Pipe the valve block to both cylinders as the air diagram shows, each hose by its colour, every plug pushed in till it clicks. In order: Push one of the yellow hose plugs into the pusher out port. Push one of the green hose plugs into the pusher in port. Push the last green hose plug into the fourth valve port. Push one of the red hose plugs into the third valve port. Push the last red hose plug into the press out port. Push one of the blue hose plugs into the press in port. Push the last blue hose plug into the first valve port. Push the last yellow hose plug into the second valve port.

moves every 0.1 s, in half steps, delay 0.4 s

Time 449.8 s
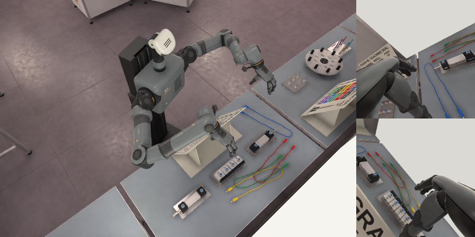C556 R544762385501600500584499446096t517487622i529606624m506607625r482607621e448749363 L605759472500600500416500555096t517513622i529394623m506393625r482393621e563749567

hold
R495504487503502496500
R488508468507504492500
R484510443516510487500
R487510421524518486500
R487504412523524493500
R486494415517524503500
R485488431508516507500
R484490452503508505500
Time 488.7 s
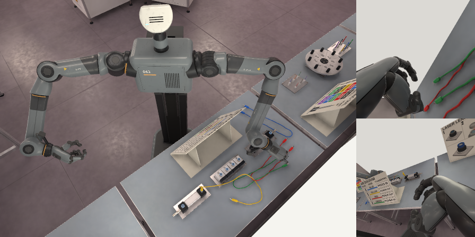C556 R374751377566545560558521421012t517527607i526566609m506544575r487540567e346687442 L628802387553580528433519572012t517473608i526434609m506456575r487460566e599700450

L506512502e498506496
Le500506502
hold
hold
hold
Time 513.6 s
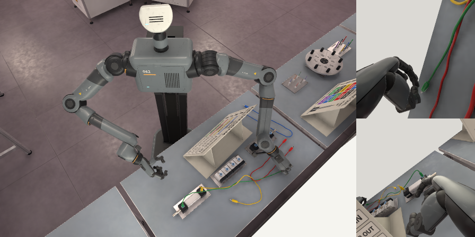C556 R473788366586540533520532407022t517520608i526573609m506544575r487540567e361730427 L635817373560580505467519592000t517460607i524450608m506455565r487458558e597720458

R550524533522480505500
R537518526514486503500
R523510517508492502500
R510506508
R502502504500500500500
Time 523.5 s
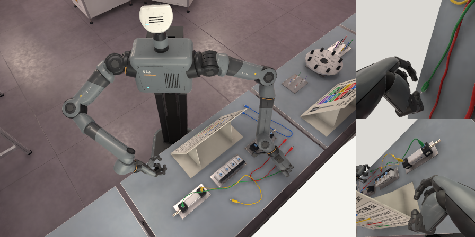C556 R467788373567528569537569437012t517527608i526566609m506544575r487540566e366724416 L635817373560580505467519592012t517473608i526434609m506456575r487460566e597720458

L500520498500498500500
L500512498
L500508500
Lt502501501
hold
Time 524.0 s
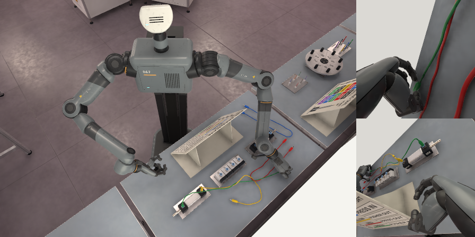C556 R467788373567528569537569437012t517527608i526566609m506544575r487540566e366724416 L635823372559580507464519591012t517473608i526434609m506456575r487460566e595726457

hold
Lt502496501i500505500
hold
Li500505500
Li499505500
Lt501497500i499505500
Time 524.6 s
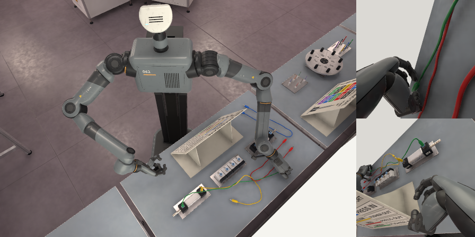C556 R467788373567528569537568437012t517527608i526566609m506544575r487540566e366724416 L635823372559580507463519591011t516473607i526434609m506456575r487460566e594727456

Li499505500
Lt501497500i500506500
Lt501497500
Lt501501500i500501500
Lt501499498i500503498m500500499
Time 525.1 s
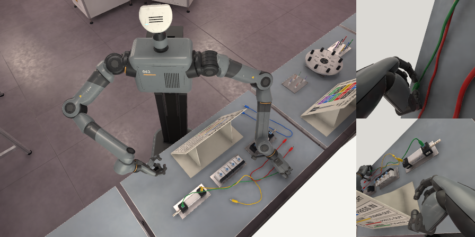C556 R467788373567528569537568437012t517527608i526566609m506544575r487540566e366724416 L635823372559580507464519591005t516470608i525440609m506456575r487460566e594727456

Lt501497498i500504497m500500497r500500497
hold
Lm500500497r500500497
Li500504499m500500497r500500497
Lm500500497r500500497
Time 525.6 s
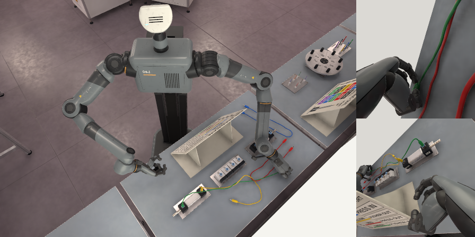C556 R467788373567528569537569437012t517527608i526566609m506544575r487540566e366724416 L636823371559580507463519591003t517468608i525442609m506456575r487460566e594727456

Lm500500497r500500497
hold
Lt501493497i499508496m500500498r500499499
L500504504t502487494i499513493
L500500504t503483492i499517490m500500498r500499499
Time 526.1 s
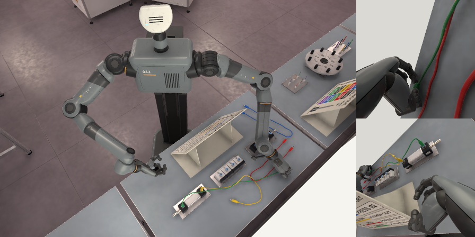C556 R467788373567528569537569437012t517527608i526566609m506544575r487540566e366724416 L636823372559580507463519591001t517467607i525443608m506456570r487460561e594727456

L498494504m500500497r500499498
L498488502t504482491i499517489e506484498
L496482498t504485493i499514491m500499498r500499498e508478494
L494478498t503490496i499510494m500499498r500499498e508478498
L490476498t504492497i500508495e506480504
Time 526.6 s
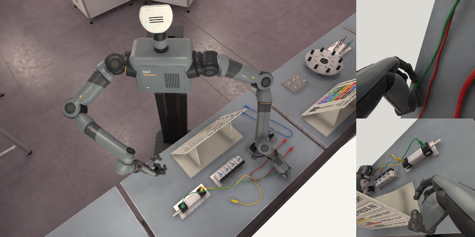C556 R467788373567528569537569437012t517527608i526566609m506544575r487540566e366724416 L635823372559581507463519591000t516466607i525444609m506456566r487459559e594727456

L492478498
hold
hold
hold
L496480500
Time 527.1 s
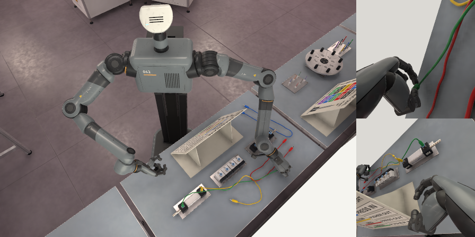C556 R467788373567528569537569437012t517527608i526566609m506544575r487540566e366724416 L634817371559581507464519591000t516466607i525444609m506455563r486457556e596721457

L486456499
L468442496502502502500
L448438493506502508500
L429446484513506523500t503490495i499510493m500500501
L413456480520512535500t503488494i499512492
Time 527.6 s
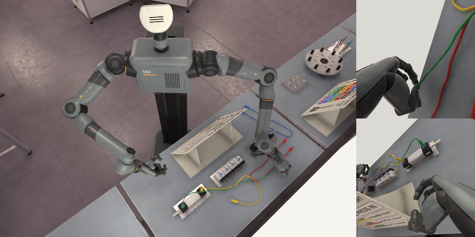C556 R467788373567528569537569437012t517527608i526566609m506544575r487540566e366724416 L633814371559580507464519591000t516467607i525444609m506455563r486457556e597720457

L409468477522514543500t504486493i499514491
L413480478524514547500t505484492i499515490
L421486478522512549500t505482491i499517488
L429488478518512547500
L437492481516512545500
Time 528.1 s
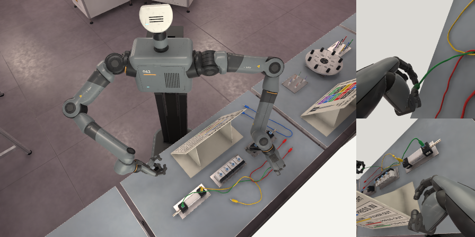C556 R467788373567528569537569437012t517527608i526566609m506544575r487540566e366724416 L615801368543589512468502595000t515466607i525445609m506455563r486457556e599702455

L443494483514512543500t506482490
L445494483512510543500
L445496483512510543500
L441496481512514545500
L437498481512516549500
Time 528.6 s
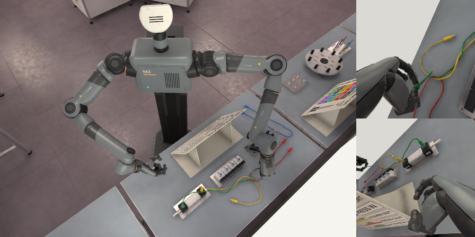C556 R467788373567528569537569437012t517527608i526566609m506544575r487540566e366724416 L594798363506596526485475596000t514465607i525445609m506455563r486457556e599694449

L437498481511516553500
L437498481509516553500
L437498481509518553500t507484492i499518487
L439502481508518550500t507485493i499516488
L441504483506518548500i499517487
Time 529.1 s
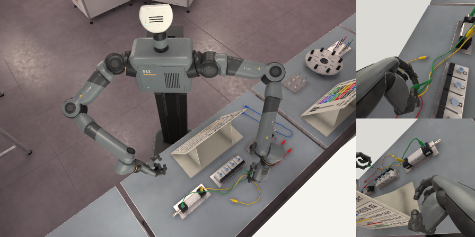C556 R467788373567528569537569437012t517527608i526566609m506544575r487540566e366724416 L577797359471588538510464593000t514465606i525445609m506455563r486457556e598702443

L447506485504518544500i499516488
L452510490504516538500i499517487
L460514494503514530500t508484491i499518486
L472518499501508518500
L482518503502504510500
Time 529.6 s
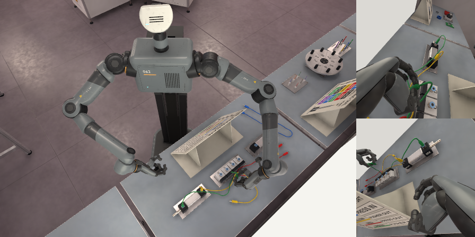C556 R467788373567528569537569437012t517527608i526566609m506544575r487540566e366724416 L559796354442564551542470586000t514465607i525445609m506455563r486457556e591722433

L492512504t507485493i499516488
L496504502t507490496i499513491m500500499
Lt506494498i499509494
Li499509493
hold
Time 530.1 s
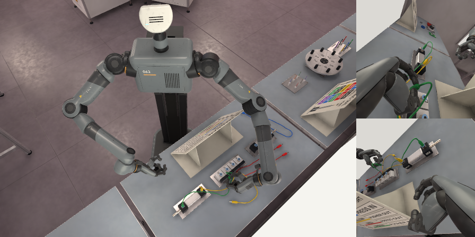C556 R467788373567528569537569437012t517527608i526566609m506544575r487540566e366724416 L551799354435550557555479581000t514465607i525445609m506455563r486457556e581733423

hold
hold
hold
hold
L500500500500502500500
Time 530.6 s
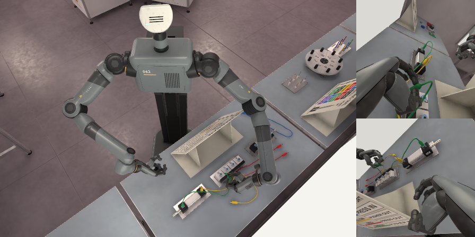C556 R467788373567528569537569437012t517527608i526566609m506544575r487540566e366724416 L551800354435550557555479581000t517466607i525445609m506455563r486457556e581733423

hold
hold
hold
Le504492496
Le508478490
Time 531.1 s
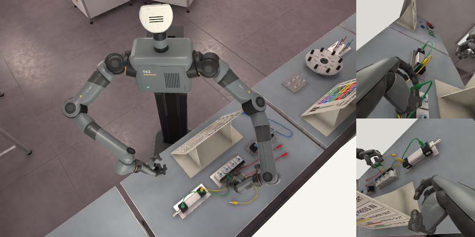C556 R467788373567528569537569437012t517527608i526566609m506544575r487540566e366724416 L551800354436550558556479580000t517466607i525445609m506455563r486457556e581733423

Le509472486
Le505472484
Le503474484
Le501474484
hold
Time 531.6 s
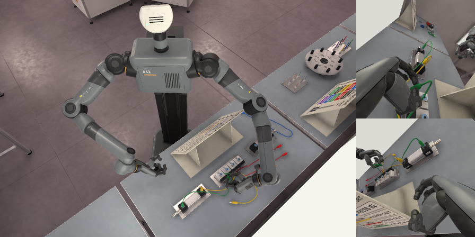C556 R467788373567528569537569437012t517527608i526566609m506544575r487540566e366724416 L551800354436550558556479580000t517466607i525445609m506455563r486457556e581731422

Le500490494
hold
L502498500
hold
hold
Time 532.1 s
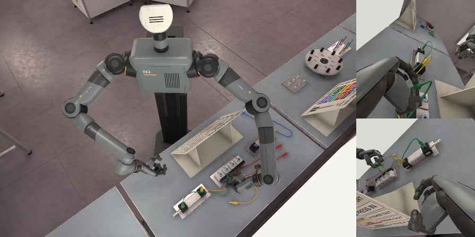C556 R467788373567528569537569437012t517527608i526566609m506544575r487540566e366724416 L551800354436550558556479580000t517466607i525445609m506455563r486457556e582725418

L489502511500496502500
L479504521500494504500e518504533
L470504531500492504500e526502547
L466502534500490504500e528500549
L468502534500492504500e522500545
L473502529500494504500e514502537
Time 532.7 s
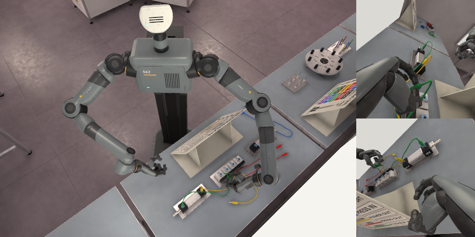C556 R467788373567528569537569437012t517527608i526566609m506544575r487540566e366724416 L550800354435550557555479581000t517466607i525445609m506455563r486457556e583724418

L481504519500494504500e509500522
L487506511
hold
hold
hold
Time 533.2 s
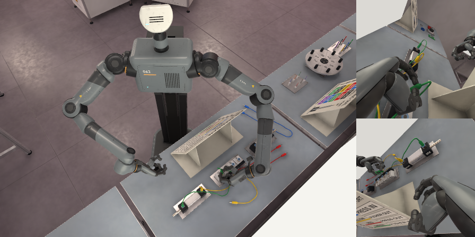C556 R467788373567528569537569437012t517527608i526566609m506544575r487540566e366724416 L542801363429548552550481585000t517466607i525445609m506455563r486457556e589725430

hold
Lt501491496i499509495m500500501
hold
L500502500
L502506498500500498500
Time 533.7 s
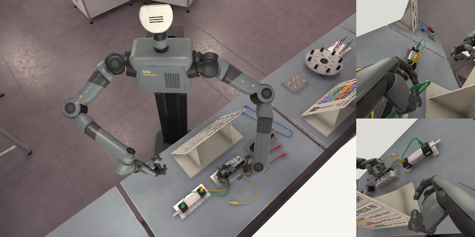C556 R467788373567528569537569437012t517527608i526566609m506544575r487540566e366724416 L540801364428547551549481585000t517466607i525445609m506455563r486457556e590725431

L504510498
L502512498
L504512496t502491496i499510494
L510510494t502488495i499512493
L514510491t502486494i499513491
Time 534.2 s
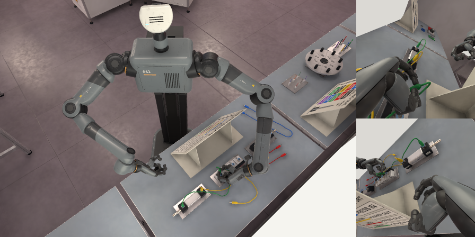C556 R467788373567528569537569437012t517527608i526566609m506544575r487540566e366724416 L540802364428547551549481585000t516466607i525445610m506455563r486457556e589725431

L517512489t503484493i499515490
L514514491t503482491i499517488
Lt503480489i499519486
hold
L502510502
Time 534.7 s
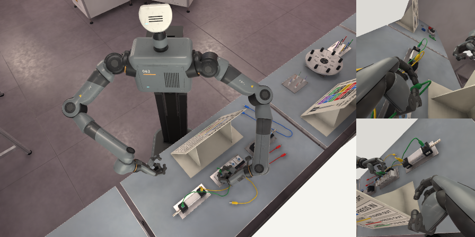C556 R467788374567528569537568437012t517527608i526566609m506544575r487540566e366724416 L542803363428547551549481585000t517466608i525445610m506455563r486457556e588727429

L502510502
L502510502
hold
hold
hold
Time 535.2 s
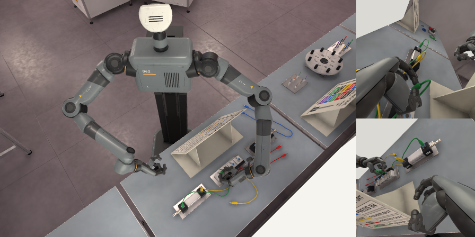C556 R467788374567528569537568437012t517527608i526566609m506544575r487540566e366724416 L543803362428547551549481585000t517466607i525445610m506455563r486457556e588727429

L502498500
L502488500
L500488500
Lt505485493i499515489m500500499
Lt504490496i499511493
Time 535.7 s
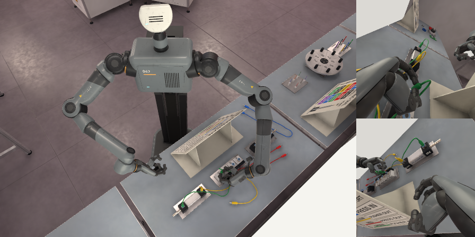C556 R467788373567528569537568437012t517527608i526566609m506544575r487540566e366724416 L543803362428547551548481585000t517466607i525445610m506455563r486457556e588727429

L500498500t503491497i499510494
hold
Lt503491496
hold
L502500498
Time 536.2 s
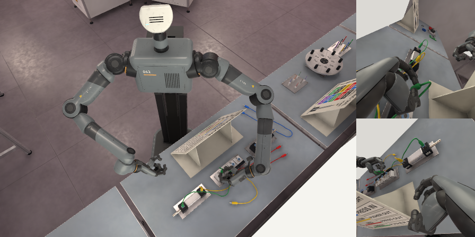C556 R467788373567528569537569437012t517527608i526566609m506544575r487540566e366724416 L543802362428547551548481585000t515465607i525445610m506455563r486457556e589725430

hold
hold
hold
hold
hold
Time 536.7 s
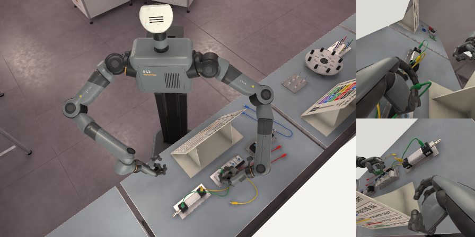C556 R467788373567528569537569437012t517527608i526566609m506544575r487540566e366724416 L543802362428547551548481585000t515465607i525445610m506455563r486457556e589725430

hold
hold
L498500502502500496500
L498502504506498494500
L496502504508498492500
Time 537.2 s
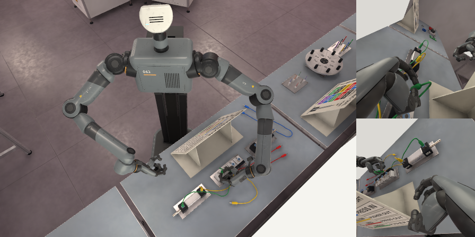C556 R467788373567528569537569437012t517527608i526566609m506544575r487540566e366724416 L543802362428547551548481585000t515465607i525445610m506455563r486457556e589726430

L496502504510498491500
L496502504510500491500
L498506504510500493500
L498510502
L500512500
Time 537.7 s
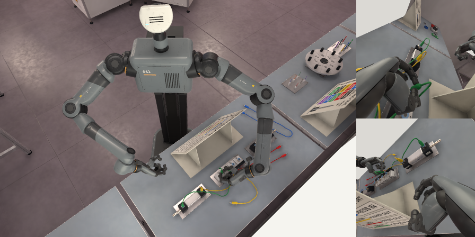C556 R467788373567528569537569437012t517527608i526566609m506544575r487540566e366724416 L543802363430548553547476585000t515465607i525445610m506455563r486457556e589724430

L502510498
L506506496t503490496i499511493m500500501
L508506494t503488494i499513491
L510508494t503486493i499515490
L508508494t504484492i499516488
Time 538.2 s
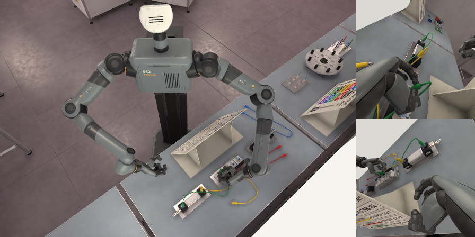C556 R467788373567528569537569437012t517527608i526566609m506544575r487540566e366724416 L542804363432548556545468583000t516465607i525445610m506455563r486457556e589724429

L506504496t504482491i499518487
L502502500t505480489i499519485
L500500502
hold
Lt505482491i499518487
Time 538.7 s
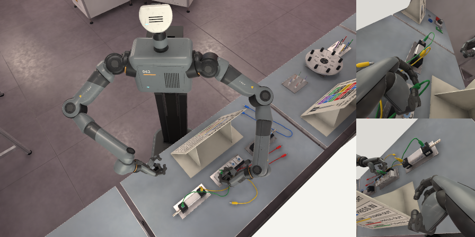C556 R467788373567528569537568437012t517527608i526566609m506544575r487540566e366724416 L543805362432547556545468583000t516465607i525445610m506455563r486457556e588725428

Lt504485493i499516489
Lt505483491i499518487
L500500500500500498500t504487494i499514491m500500499
L500500500492500492500t503491496i499511493
L500498498485500483500
